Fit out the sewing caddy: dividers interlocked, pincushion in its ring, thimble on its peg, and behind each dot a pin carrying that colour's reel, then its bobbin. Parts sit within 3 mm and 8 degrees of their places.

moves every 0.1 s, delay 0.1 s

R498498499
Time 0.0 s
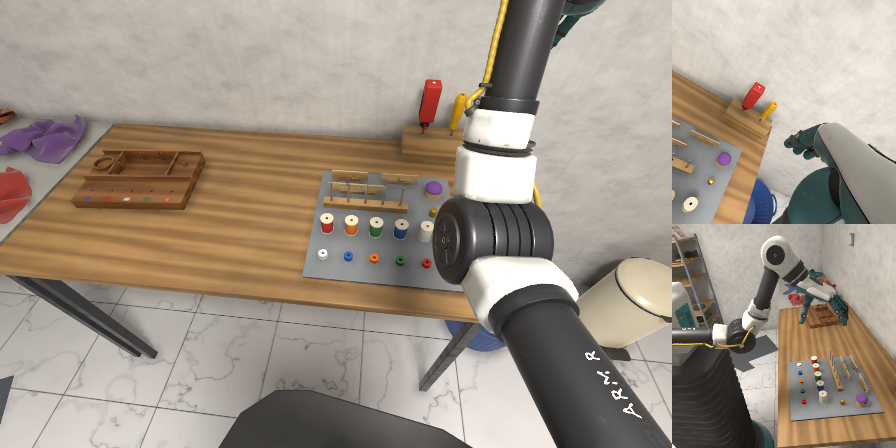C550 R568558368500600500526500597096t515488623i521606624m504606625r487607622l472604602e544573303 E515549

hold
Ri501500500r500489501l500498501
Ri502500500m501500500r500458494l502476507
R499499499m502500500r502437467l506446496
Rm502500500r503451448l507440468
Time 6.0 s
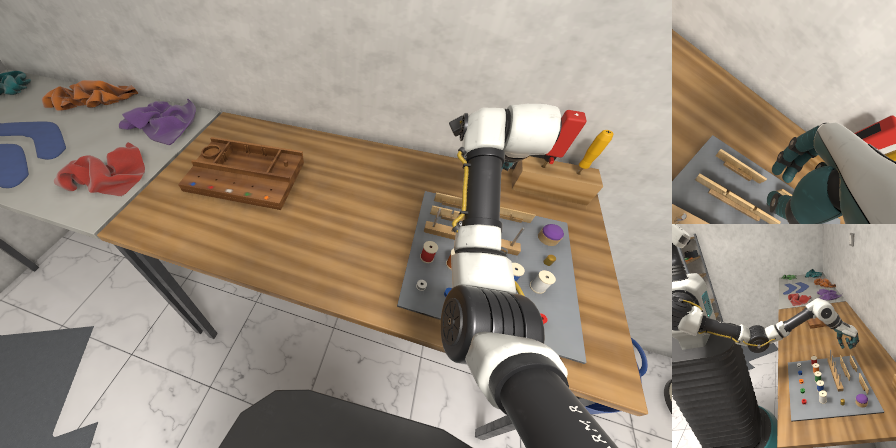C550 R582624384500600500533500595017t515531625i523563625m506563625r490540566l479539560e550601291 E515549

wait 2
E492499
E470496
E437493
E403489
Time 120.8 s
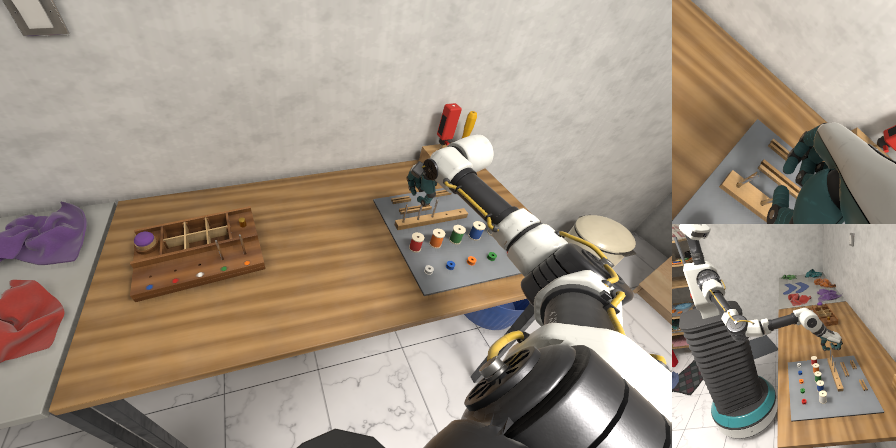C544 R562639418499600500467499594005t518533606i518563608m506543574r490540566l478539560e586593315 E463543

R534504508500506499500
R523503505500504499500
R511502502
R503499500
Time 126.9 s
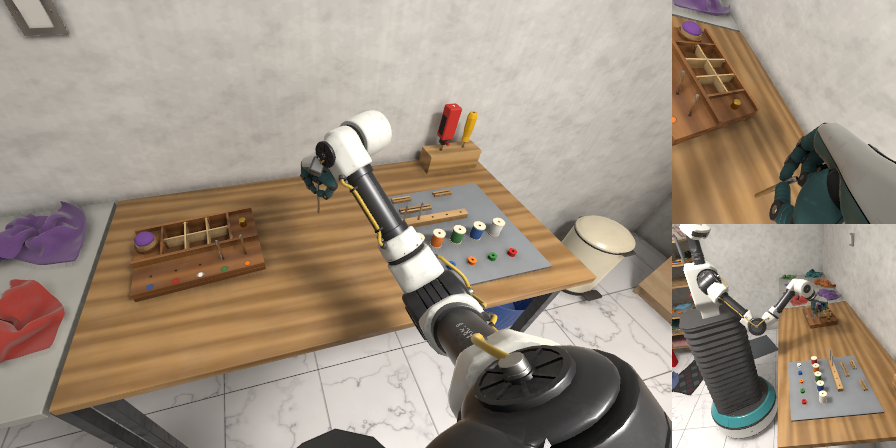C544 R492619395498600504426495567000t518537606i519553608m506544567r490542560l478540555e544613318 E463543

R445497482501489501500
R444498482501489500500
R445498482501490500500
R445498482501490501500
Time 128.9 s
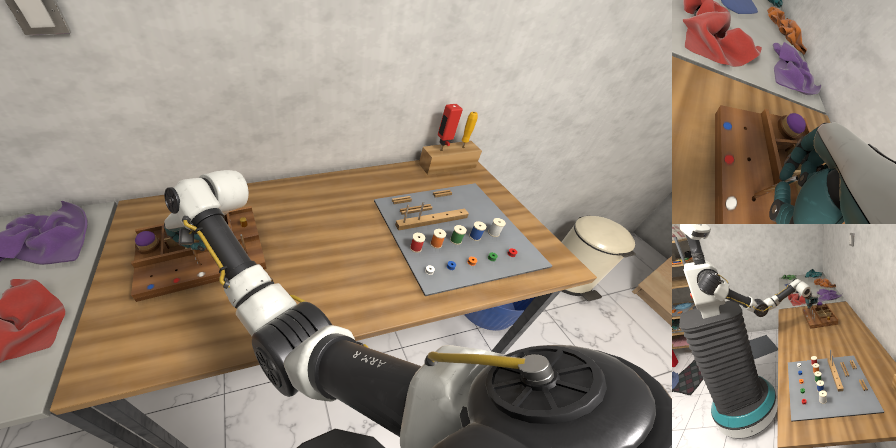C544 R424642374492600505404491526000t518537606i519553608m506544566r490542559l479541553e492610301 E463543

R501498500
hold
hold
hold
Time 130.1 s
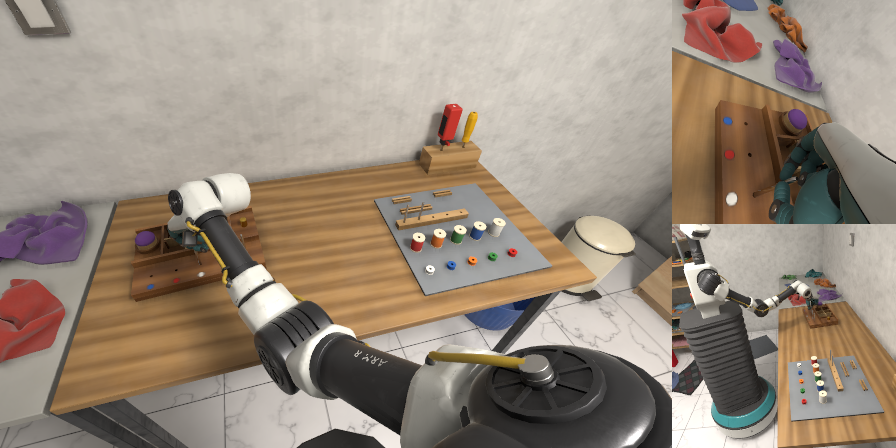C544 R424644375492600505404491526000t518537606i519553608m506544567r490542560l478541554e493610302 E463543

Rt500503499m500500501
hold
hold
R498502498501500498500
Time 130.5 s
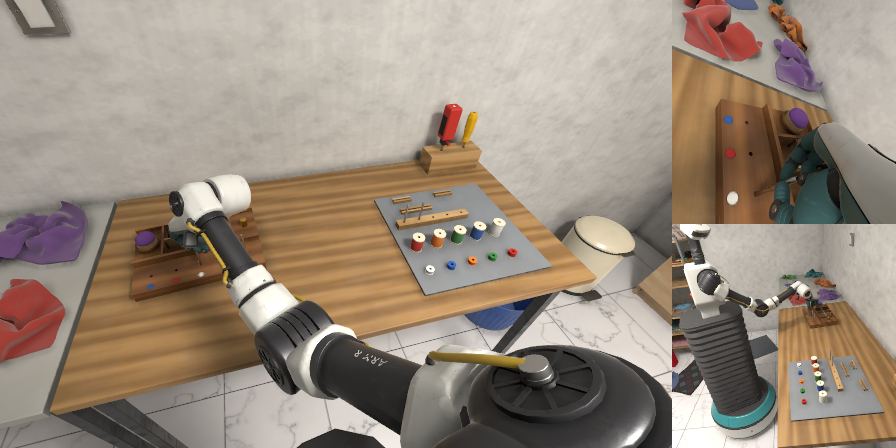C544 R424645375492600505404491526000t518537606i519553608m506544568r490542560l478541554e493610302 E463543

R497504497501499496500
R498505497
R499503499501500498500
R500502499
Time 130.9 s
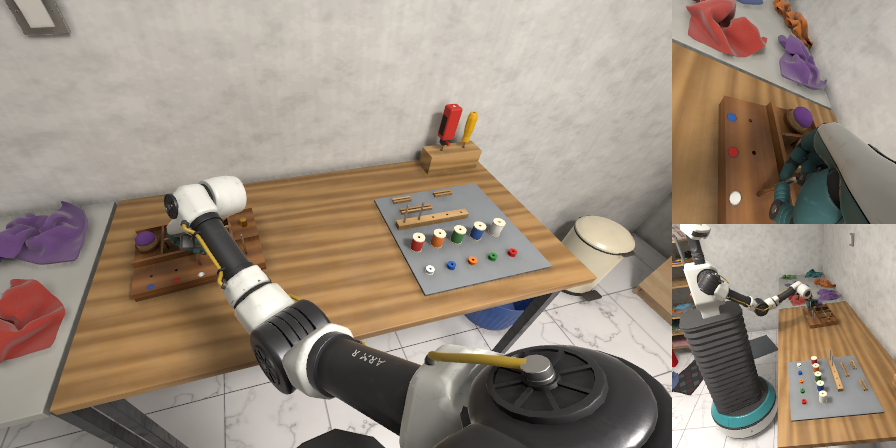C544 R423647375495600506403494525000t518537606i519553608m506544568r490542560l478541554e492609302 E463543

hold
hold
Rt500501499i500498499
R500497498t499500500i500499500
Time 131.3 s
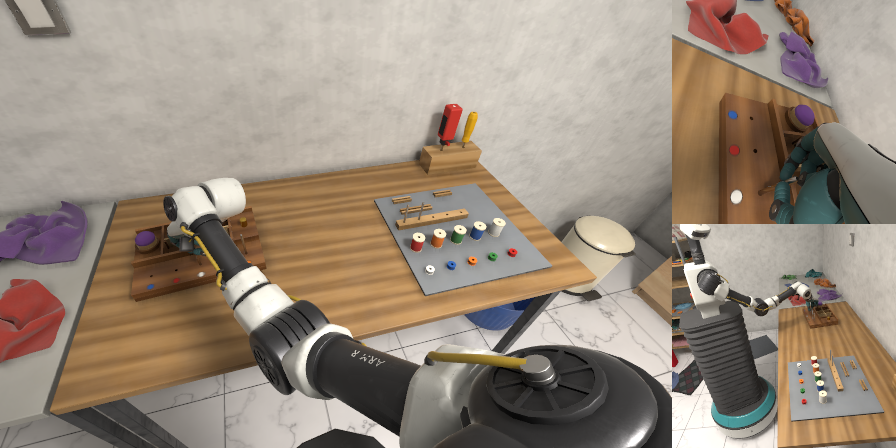C544 R423648375496600507403494526000t518537606i519553608m506544568r490542560l478541554e491609302 E463543

Rt500498500i500502500
R500495499t500495501i499505500
R500487499t501493501i499509499m500500502r500500502l500500501
R500476499t500497500i499507500m500499503l500500502
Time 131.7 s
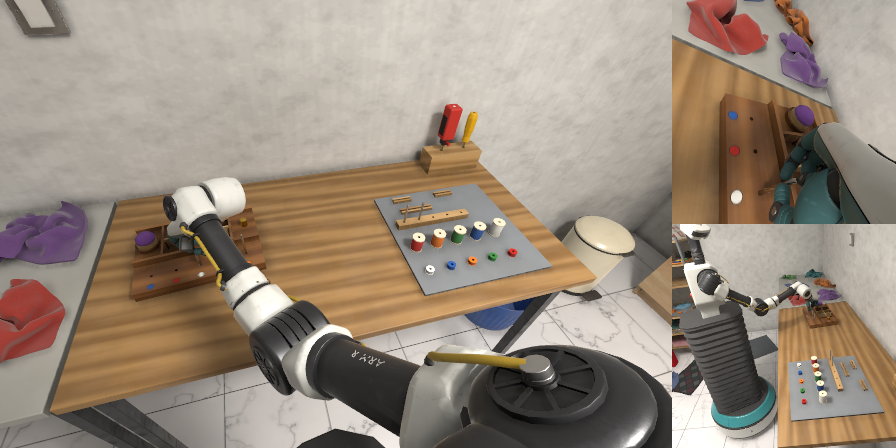C544 R423647375496600507403495525001t518534607i519555608m506544568r490542560l478541554e491609302 E463543

R502463499m500499504
R506456501500502500500t499502499r500500502l500500502
R521459506500505500500m500500502
R538471510499508500500m500500502r500500502l500500502
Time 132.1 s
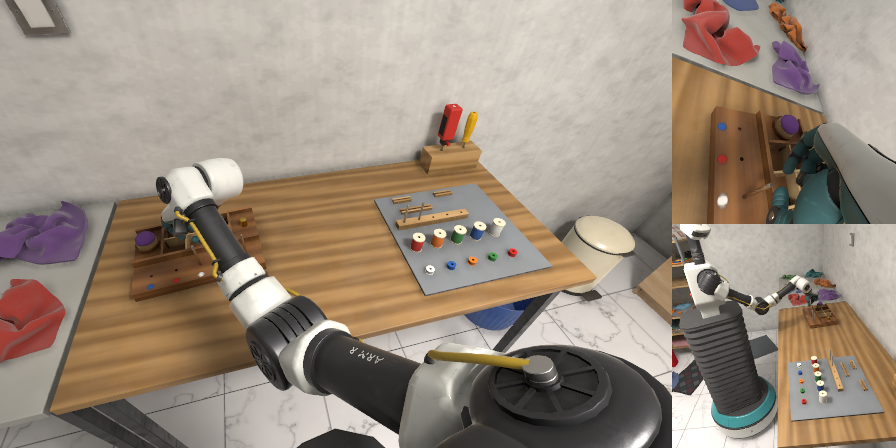C544 R425634375496600507404494526006t518531607i518562608m506543572r490542562l478541556e490607303 E463543

R549485513499510500500i500499500m500501502r500500502
R552492514499511500500
R553498515499511499500r500499501l500499501
R553500515499511499500
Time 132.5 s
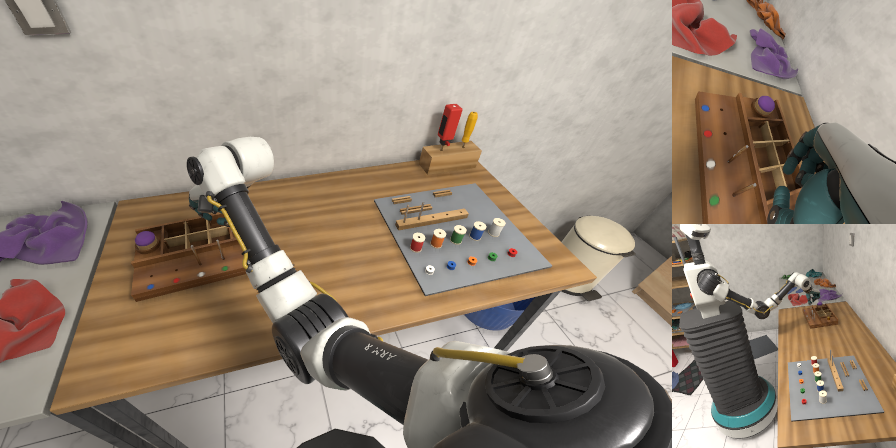C544 R442627381497600507408494539006t517532606i518562608m507544574r490541565l478541558e500612306 E463543

R553503515499511499500r500499501l501499501
R552504514499511499500
R552505514499511500500
R552505515499511500500
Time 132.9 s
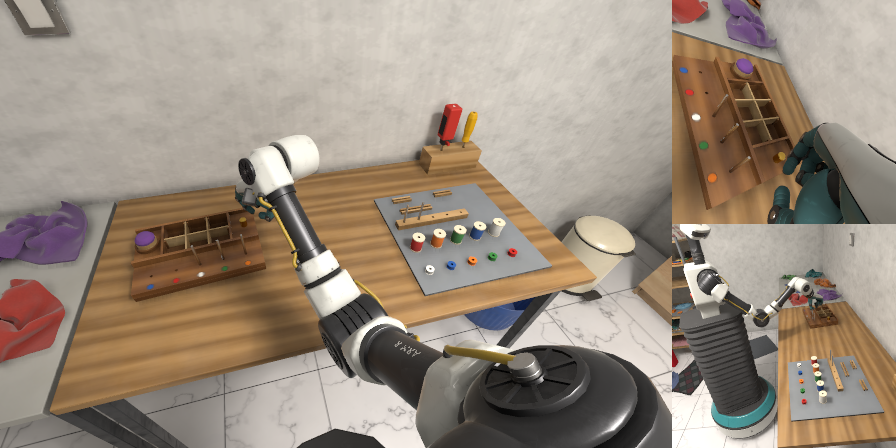C544 R464628387499600506415496553005t517532606i518562608m507544574r490540566l479539559e516617310 E463543

R552504515499511500500
R552504515499511500500
R552504515499511500500
R552504515499511499500
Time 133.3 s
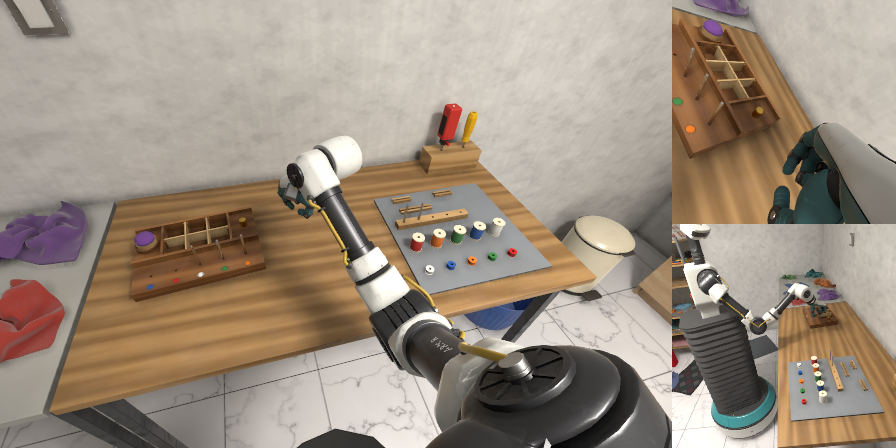C544 R485631394499600504425496566005t517532606i518562608m507544574r490540566l479539559e536618313 E463543

R553504515499511499500
R553505514499511500500
R553505514500512500500
R553504515500512500500
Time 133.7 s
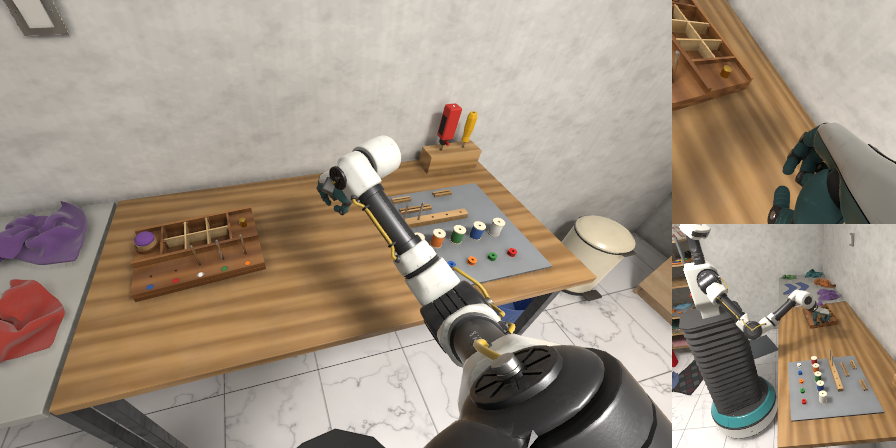C544 R507633401500600503436498577005t517532606i518562608m507544574r490540566l479539559e557614315 E463543

R552504515500511500500
R552504515499511500500
R553504514499511500500
R552504514499511500500
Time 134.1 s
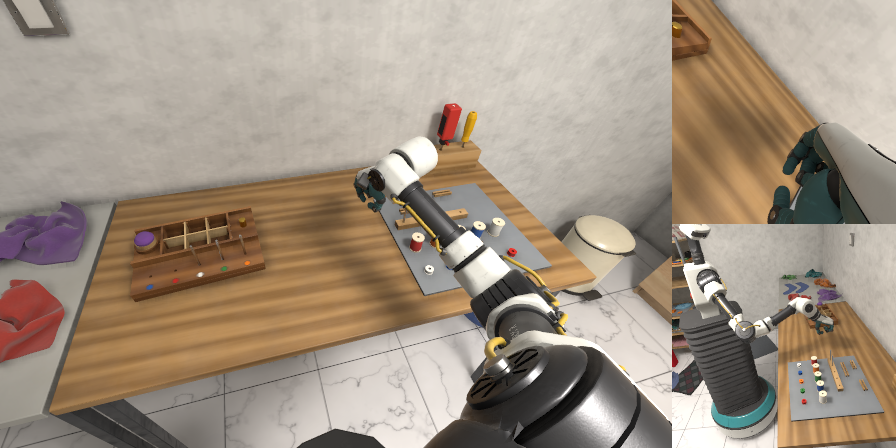C544 R528636407500600502449499586005t517532606i518562608m507544574r490540566l479539559e574606315 E463543

R553504515500511500500
R552505515500511500500
R547504513500510500500
R541504511500509500500
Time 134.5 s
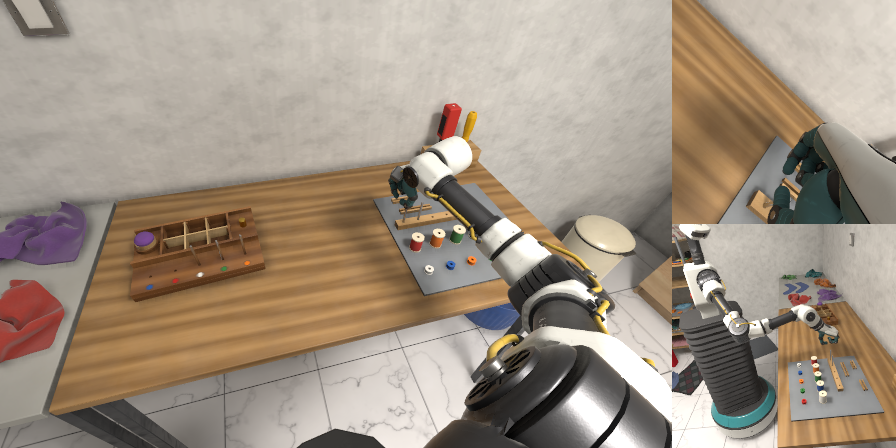C544 R550638414500600501463499593005t517532606i518562608m507544574r490540566l479539559e584597315 E463543

R531503508500507500500
R522503505500505500500
R511501502
R503499500500501499500
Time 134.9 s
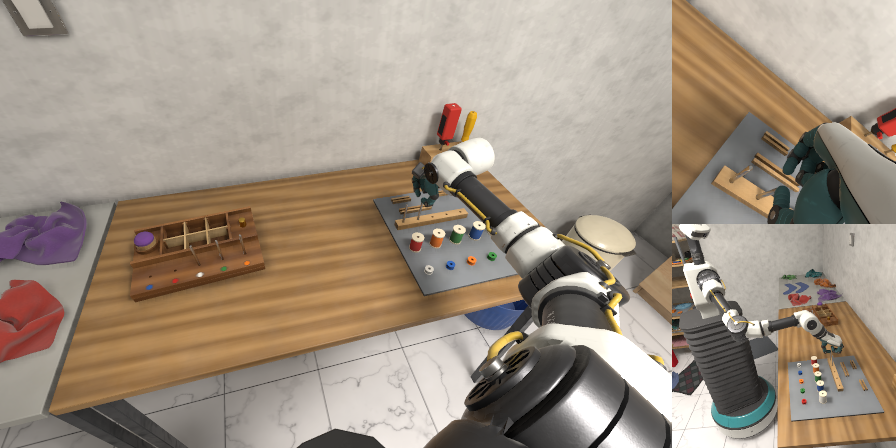C544 R564641418499600500473500596005t517532606i518562608m507544574r490540566l479539559e585594315 E463543

hold
R499498498
hold
hold
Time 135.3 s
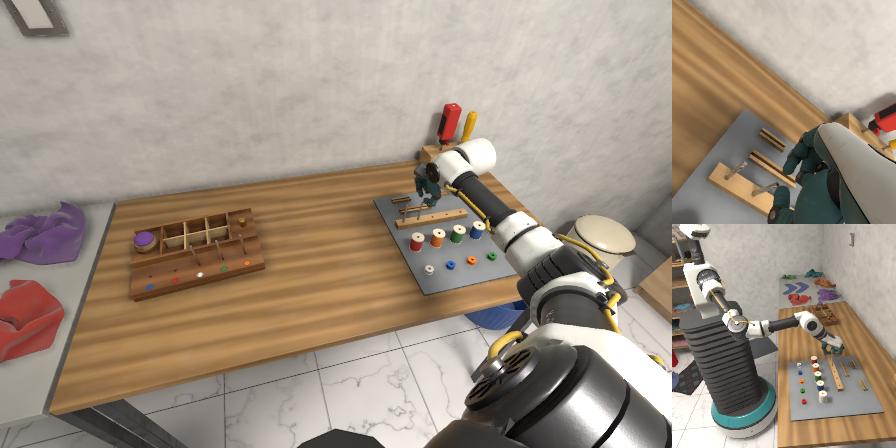C544 R565641418500600500474500597005t517532606i518562608m507544574r490540566l479539559e585594315 E463543

hold
hold
hold
R499498498
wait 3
R500505499
R500512500
R499516500
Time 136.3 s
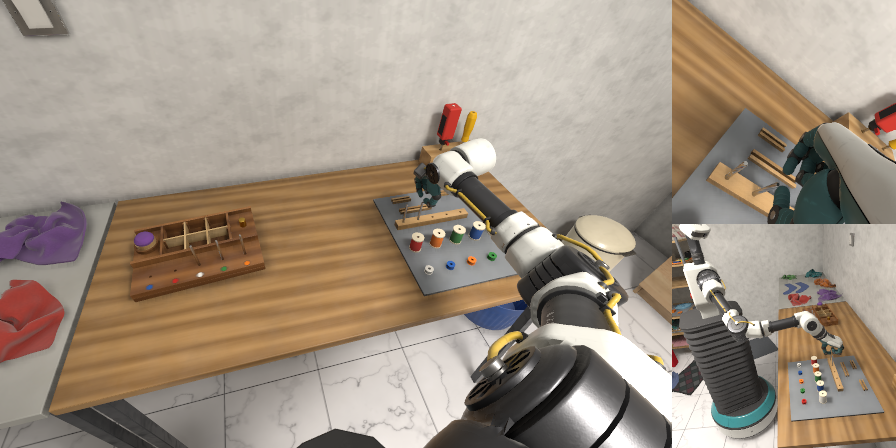C544 R565642418500600500474500597005t517532606i518562608m507544574r490540566l479539559e585594315 E463543

R499514499
R499510498
R500507498
hold
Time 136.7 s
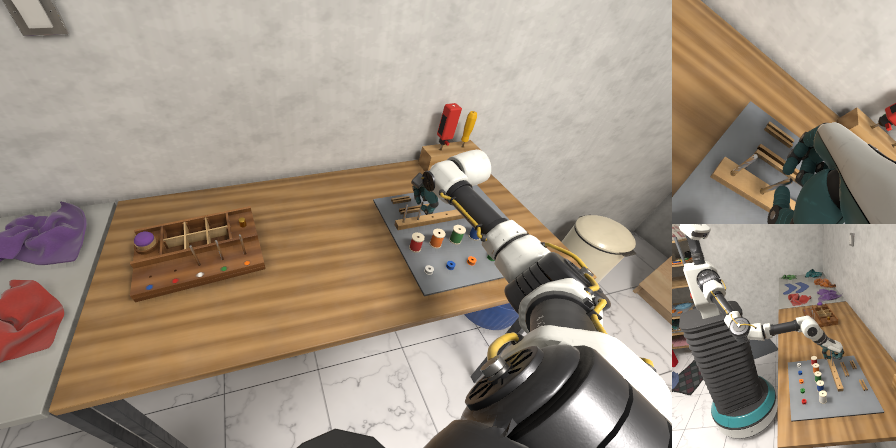C544 R565648419500600500474500597005t517532606i518562608m507544574r490540566l479539559e582598315 E463543

hold
hold
Rt501504500i501494499
hold
Rt500504500i501495500
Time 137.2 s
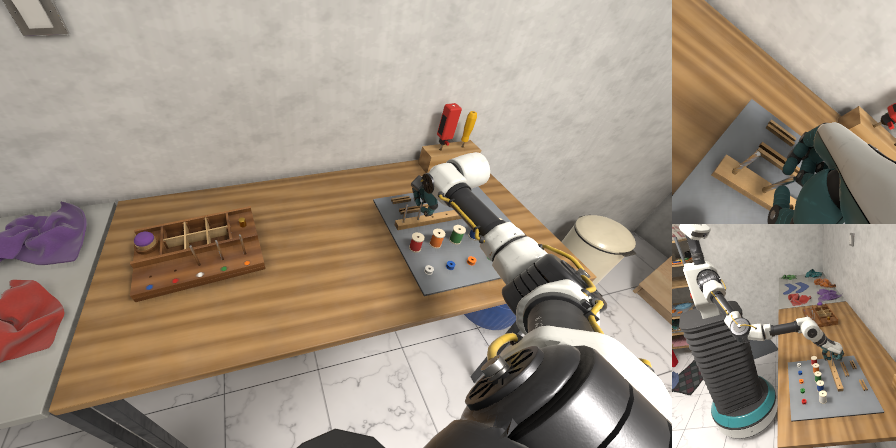C544 R565649419500600500474500597004t517533606i518560608m507544574r490540566l479539559e581598315 E463543

Ri501495500
Ri500495500
Rt500498499i500499499
Rt500501498i500499498m500500498r500500498l500500499
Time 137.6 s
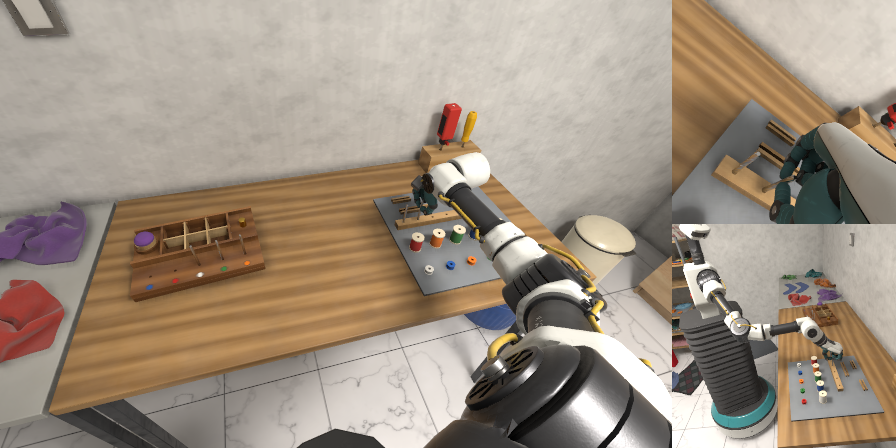C544 R565649419500600500474500597000t517536607i519554608m507544574r490540566l479539559e581598315 E463543

Rt501502498i501498498m500500497r500500497l500500497
Rt501504499m500500497
Ri500497499m500500497r500500497l501500498
Rm500500497r500500497l501501498
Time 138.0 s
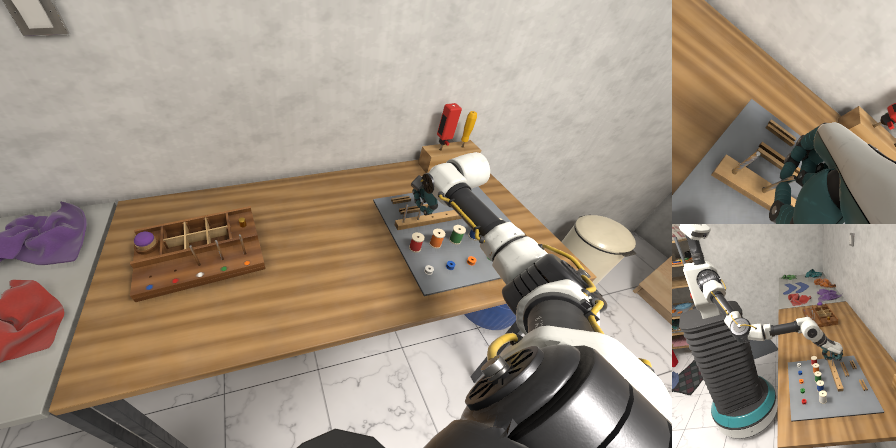C544 R565649419500600500474500597000t518536605i519554607m507544572r491540563l479539557e581598315 E463543

Rm500500497l500501498
Ri501496499m500500497r499500497l500500498
R499497498m500500497l500500498
R499491498t500504498m500500497r500501498l500501498
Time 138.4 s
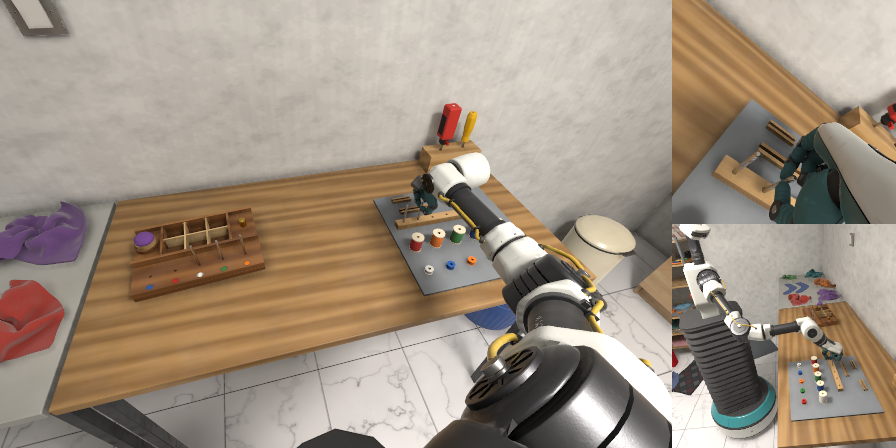C544 R565649419500600500474500597000t518536606i519554608m507544568r490540560l479540554e581598315 E463543

R500484499
R500473499
R500464498r499501499
R500458498
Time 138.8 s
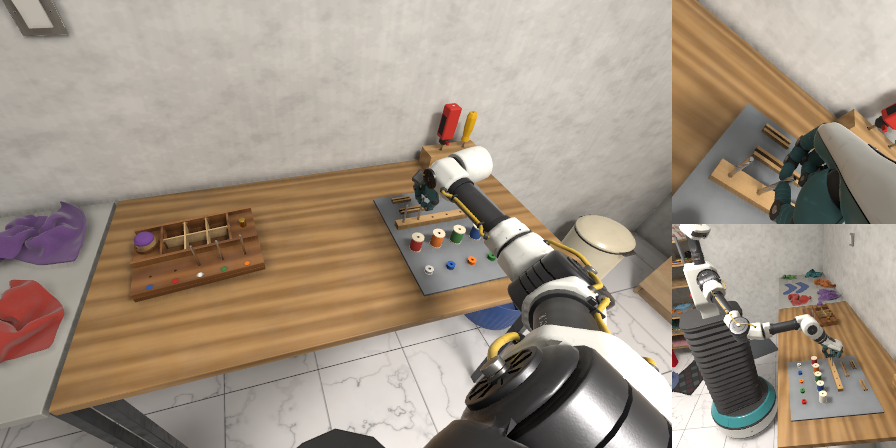C544 R565644419500600500474500597000t518537606i519553608m507544565r490541558l479541553e583596315 E463543

R500457498
R500463498
R499471498
R499484498
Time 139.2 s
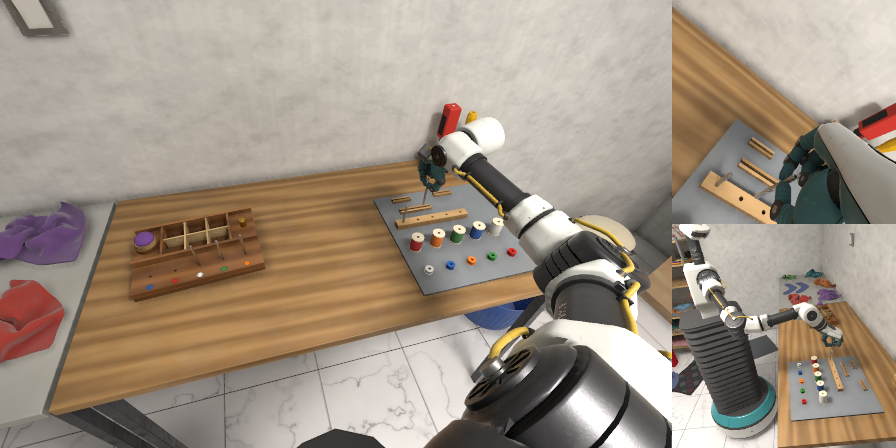C544 R565628419500600500474500597000t518537606i519553608m507544565r490542558l478541552e589586316 E463543

R499493499
hold
hold
hold
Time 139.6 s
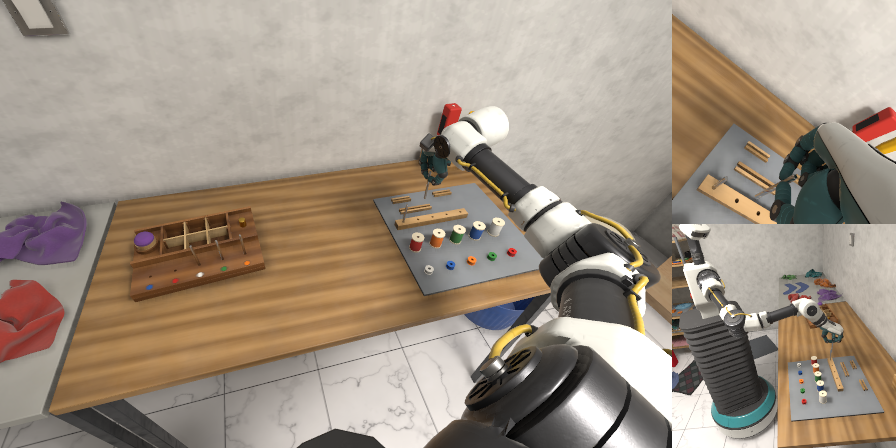C544 R565625419500600500474500597000t518537606i519553608m507544565r490542558l478541552e590584317 E463543

B502504500
B507515500
B513529499
B518541499
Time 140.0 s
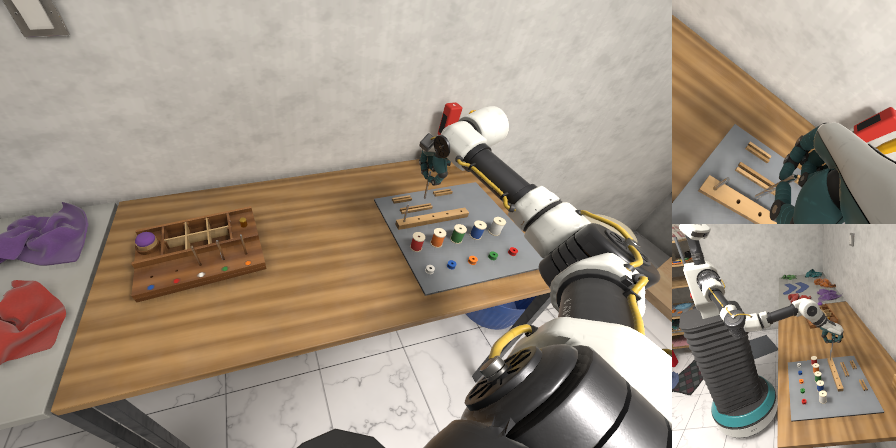C544 R564625418499600500474500597000t517537606i519553608m507544565r490542558l478541552e587584316 E463543

B521547499
Rt501504499i500496497r500501500 B522548499
B518540499
B512528499
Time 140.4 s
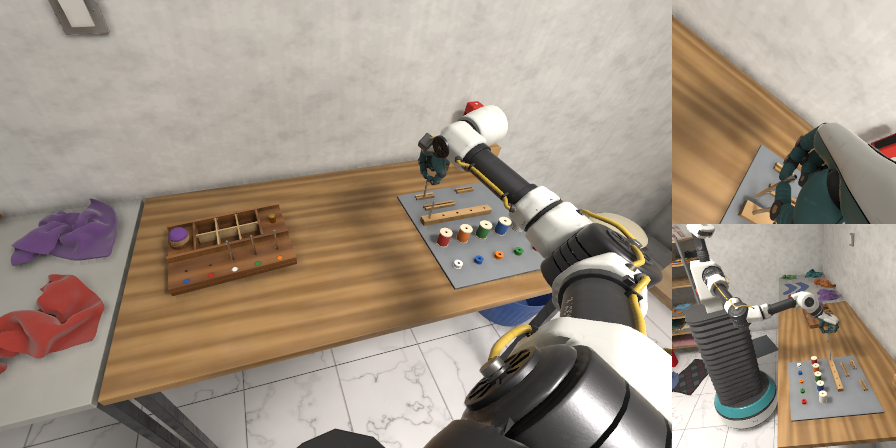C544 R564624419501600500474500597000t518537606i519553608m507544565r490542558l478541552e591584317 E463543

B505511499
hold
hold
hold
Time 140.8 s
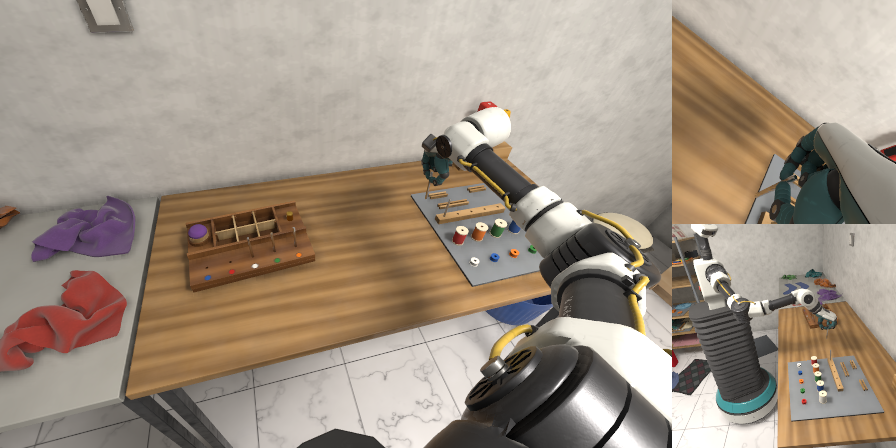C544 R566624419500600500474500597000t518537606i519553608m507544565r490542558l478541552e592584317 E463543

hold
hold
hold
hold
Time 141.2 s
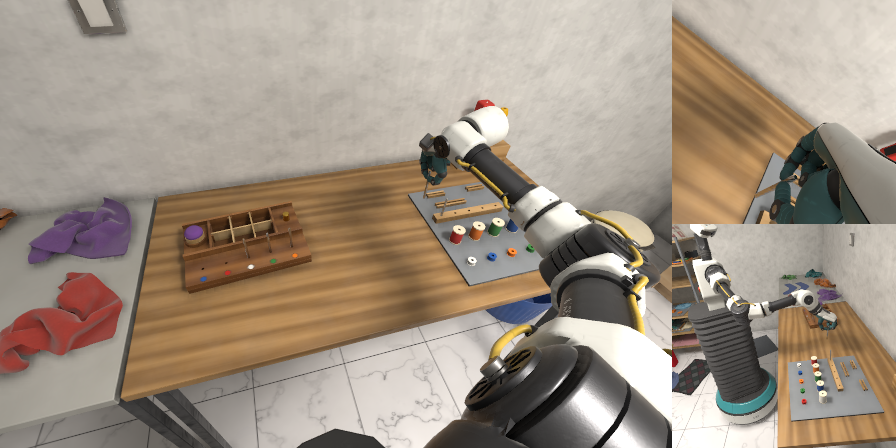C544 R564624419500600500474500597000t518537606i519553608m507544565r490542558l478541552e590584317 E463543

hold
R493497496500499500500
R483495493501497500500
R472494489501495500500
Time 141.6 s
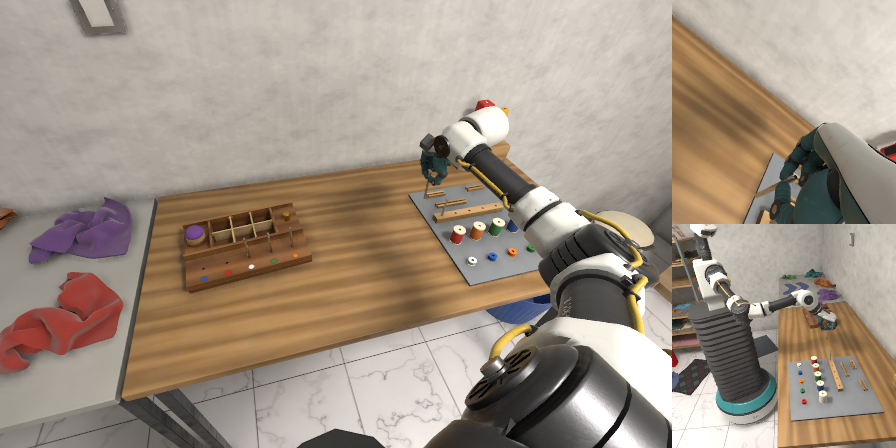C544 R564624418500600500474500596000t518537606i519553608m507544565r490542558l478541552e589585317 E463543

R464494486501493500500
R454495483500492500500
R448496481501491500500
R445496481501490500500
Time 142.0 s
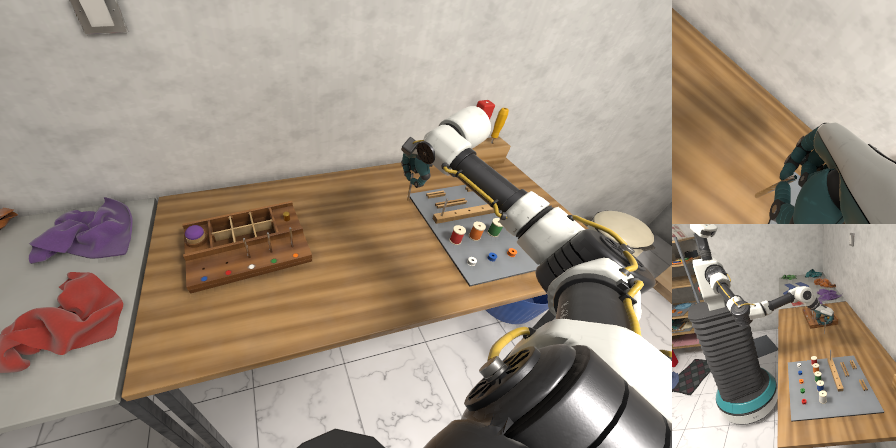C544 R550623414500600501465499594000t518537606i519553608m507544565r490542558l478541552e588588316 E463543

R445496481501490500500
R444496481501490500500
R445496480501490500500
R444496480501490500500
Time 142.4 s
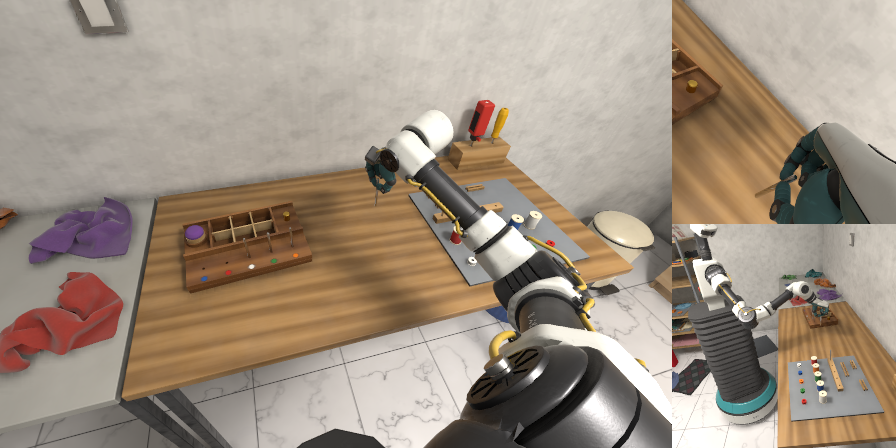C544 R528622406500600503453498588000t518537606i519553608m507544565r490542558l478541552e577600317 E463543

R445496481501490500500
R445496481501490501500
R445496480501490501500
R445496480501490500500
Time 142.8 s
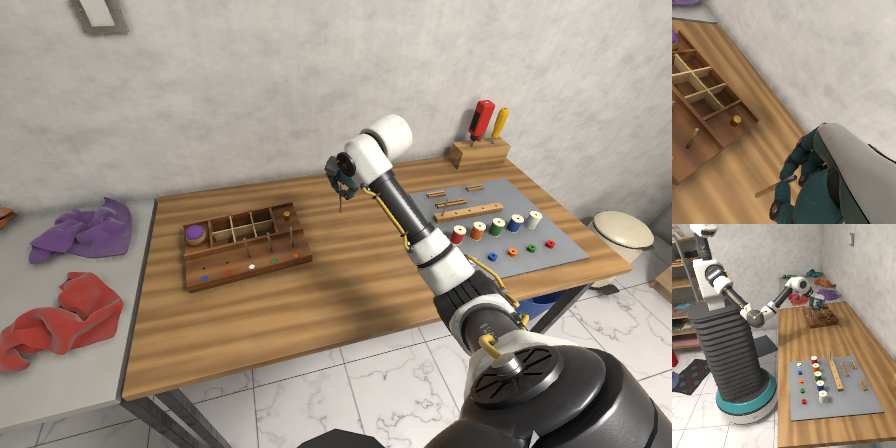C544 R506621399499600504440496580000t518537606i519553608m507544565r490542558l478541552e556612317 E463543

R445496480501490500500
R446496481501490500500
R446496480501490500500
R446497480501490501500
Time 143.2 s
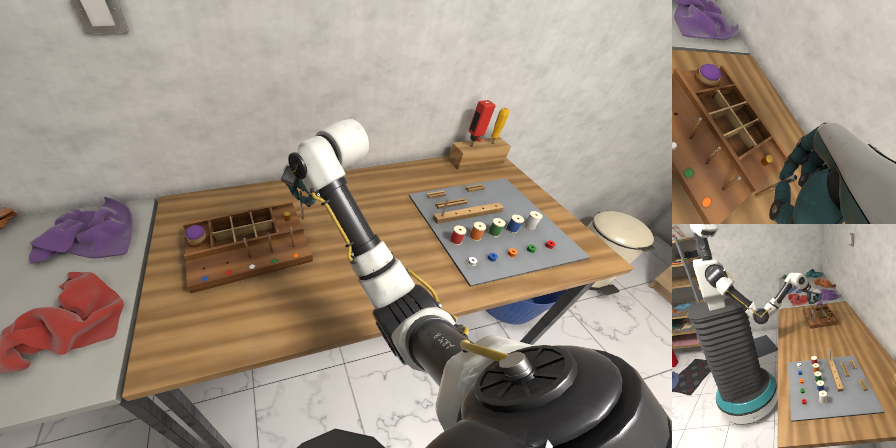C544 R483620391498600505430495571000t518537606i519553608m507544565r490542558l478541552e532618314 E463543

R446500480501490501500
R446504481501490501500
R447509481501491500500
R450518482501491500500
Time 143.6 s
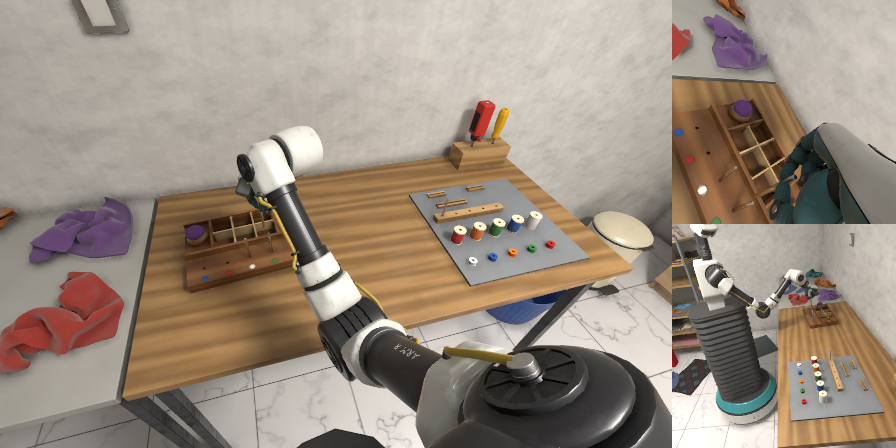C544 R461621383496600506420494560000t518537606i519553608m507544565r490542558l478541552e511617308 E463543

R456527484501492501500
R468534488501494501500
R479536491501496501500
R489531495
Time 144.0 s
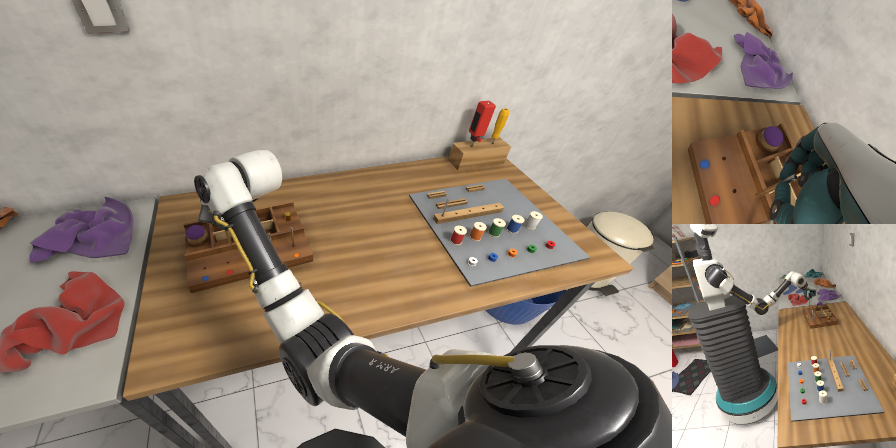C544 R444631378496600506414493551000t518537606i519553608m507544565r490542558l478541552e500617300 E463543

R496522497
R499511498
hold
hold
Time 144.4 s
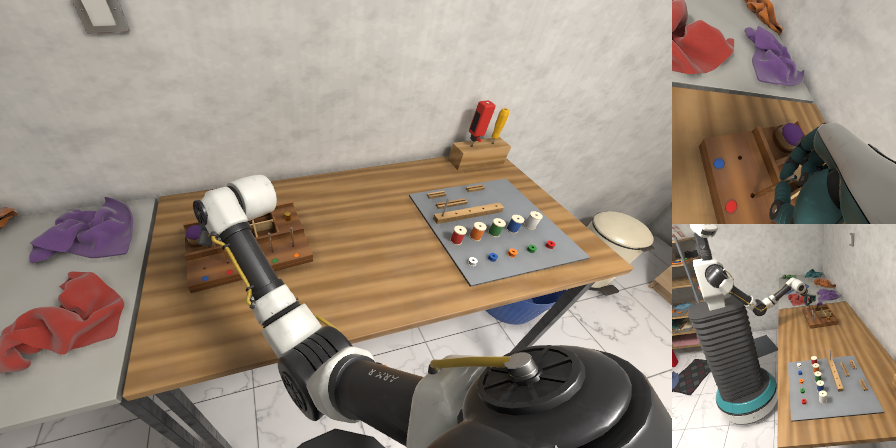C544 R441642376495600507413492549000t518537606i519553608m507544565r490542558l478541552e501619297 E463543

hold
R499499499
R498501499
R498501499
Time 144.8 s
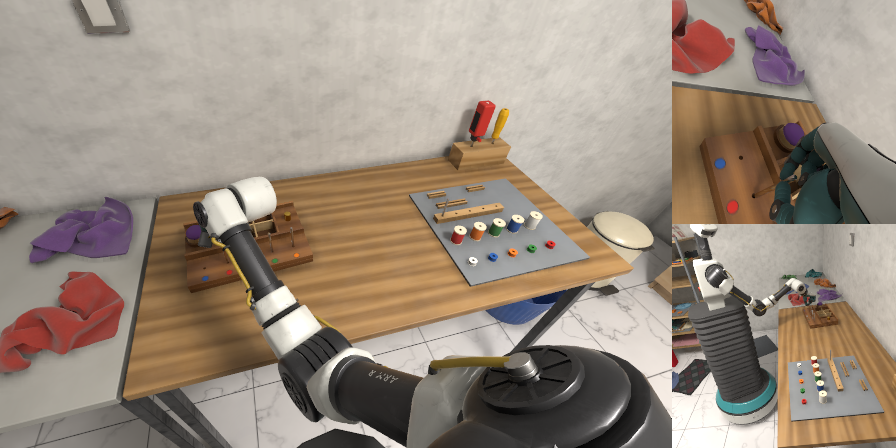C544 R440642376495600507413492549000t518537606i519553608m507544565r490542558l478541552e501619297 E463543

R499501499
R499502500
R500502500
R500502499
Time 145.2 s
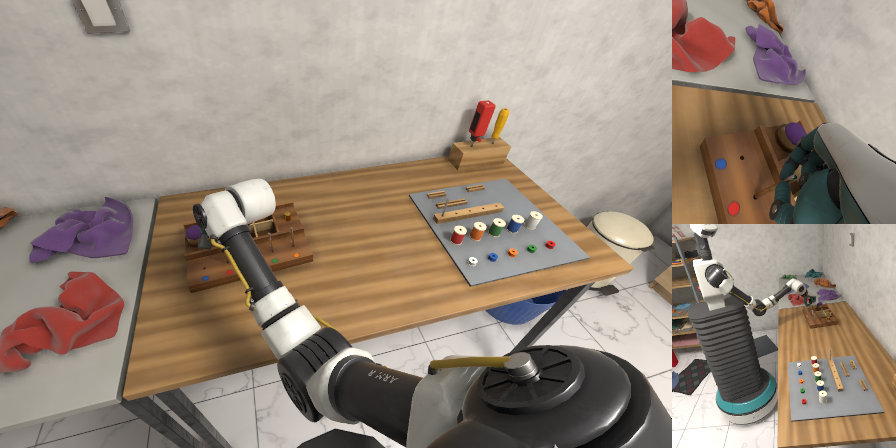C544 R440644377495600507413492549000t518537606i519553608m507544565r490542558l478541552e500619297 E463543

R500501499
hold
hold
R500498498
hold
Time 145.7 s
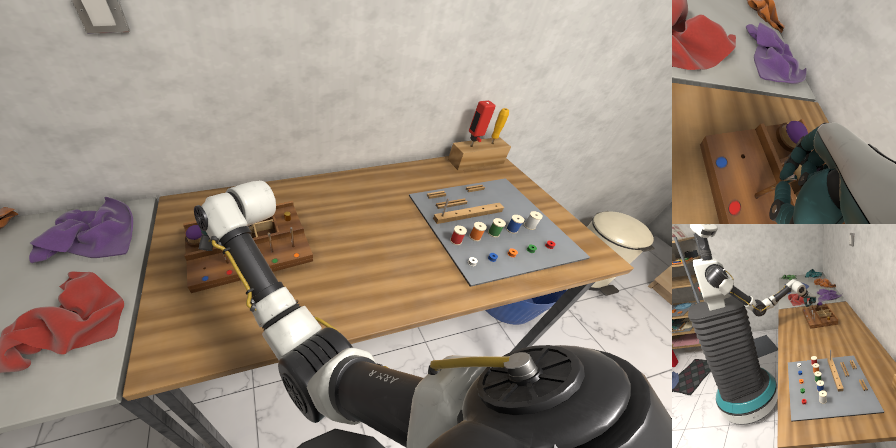C544 R440645377495600507413492549000t518537606i519553608m507544565r490542558l478541552e501619296 E463543

hold
R500501499
R501504499500500501500
R501506499
R500504499
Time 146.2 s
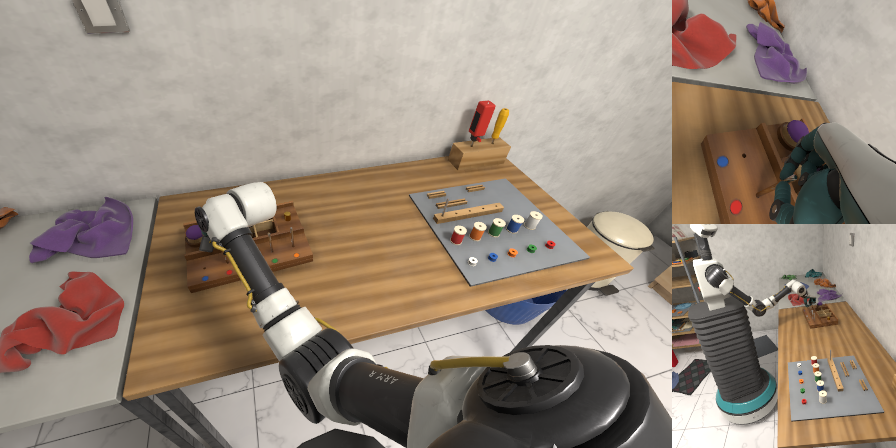C544 R440646377494600507413492549000t518537606i519553608m507544565r490542558l478541552e501620296 E463543

hold
R500500498
hold
hold
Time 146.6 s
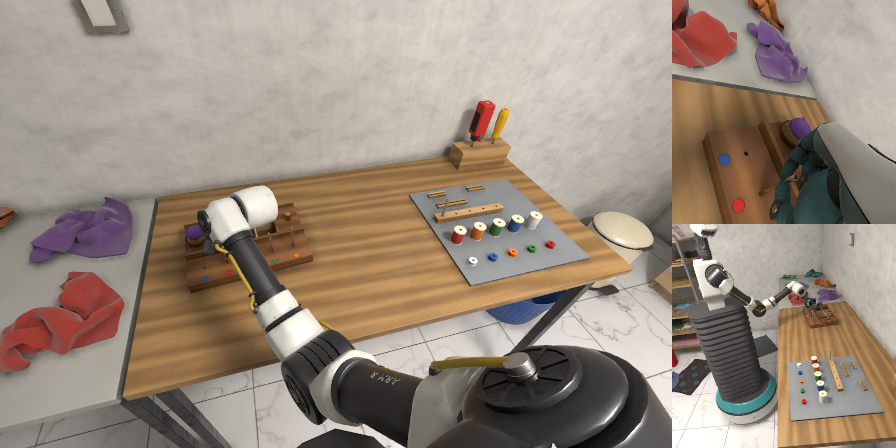C544 R440647377494600507413491549000t518537606i519553608m507544565r490542558l478541552e502620296 E463543

hold
R500497499t500502499i500498499
Rt500499500i500499500
R500496499t500498500i500502500
R500495499t500496500i499504499
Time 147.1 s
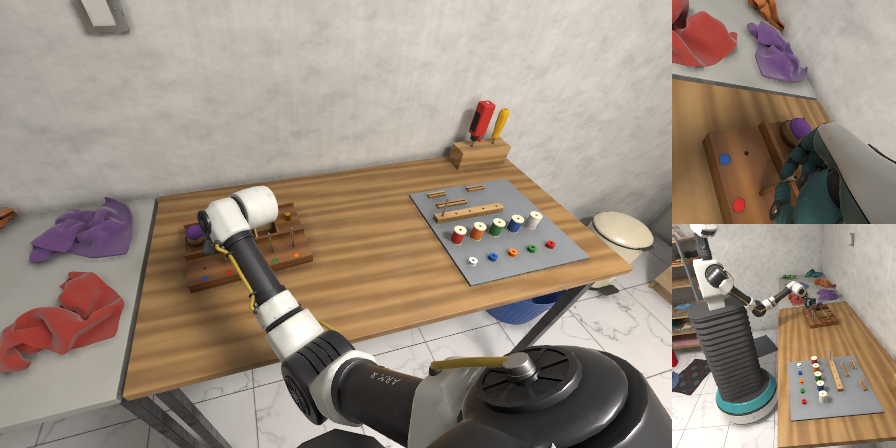C544 R440647377494600507413491549000t518536606i519554608m507544565r490542558l478541552e502620296 E463543

R500487499t500494500i499508499m500500502r500500502l500500502
R500477499t500497500i499507500m500501504l500500503
R503464500m500500506r500497504l501498505
R509457502500502500500t500501500i500501500m500500506r500498504l501498503
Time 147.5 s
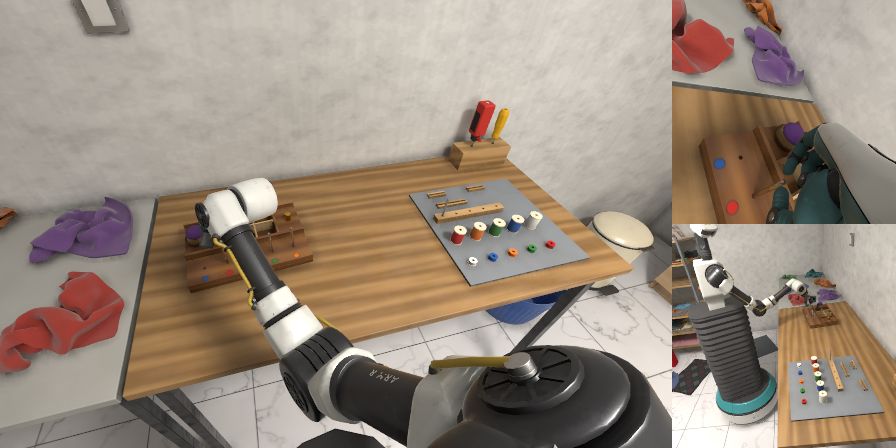C544 R440641377494600507414491549007t518531606i518562608m507544568r490542560l478541555e501620297 E463543

R526464507499505500500m499499505r500501503l501499503
R541479512499509499500m499500502r500501503l500500502
R551493515499510499500m500500502r500500502l500500502
R552499515499511499500r500499502
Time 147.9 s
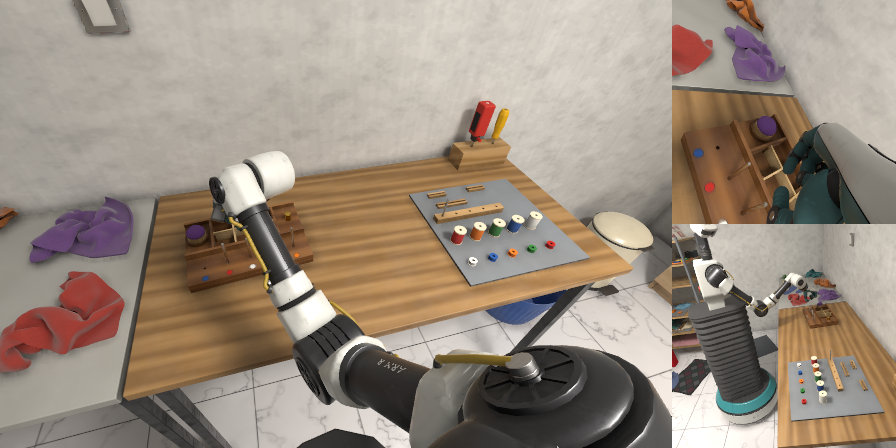C544 R452630381495600507418492557006t518532606i518562608m506544573r490541564l479539559e505619302 E463543

R553502515499511499500
R552502515499511500500
R552502516500511500500
R552502516499511499500
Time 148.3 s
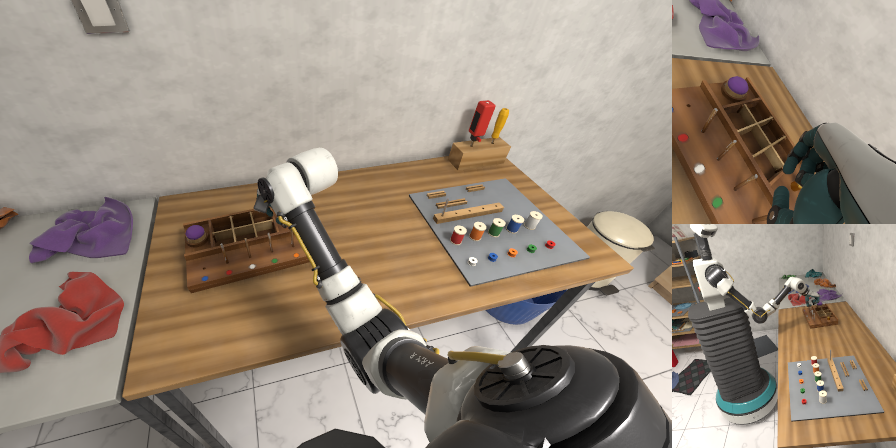C544 R474631388496600506428493569006t518532606i518562608m506544574r490540566l479539560e523622306 E463543

R552502516499511499500
R552502516499511499500
R553503515499511500500
R552502515499511500500
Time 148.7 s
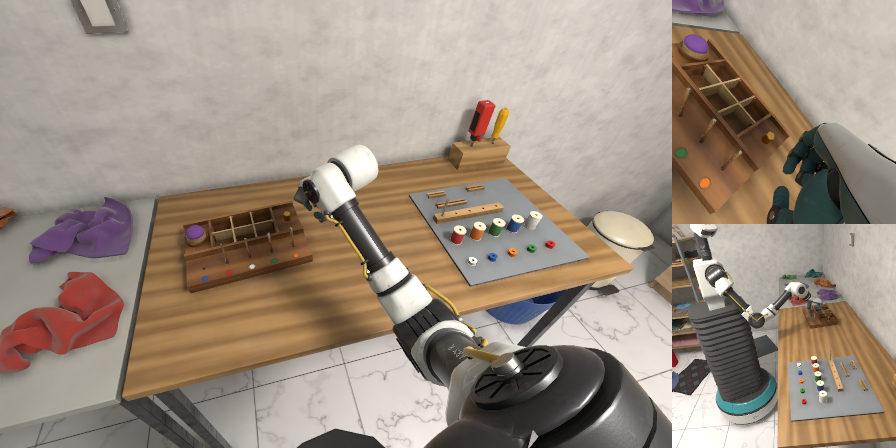C544 R495633395498600505439495579006t518532606i518562608m506544574r490540566l479539560e543621310 E463543

R553502516500511499500
R552502516500511499500
R552502516499511500500
R552502515499511500500
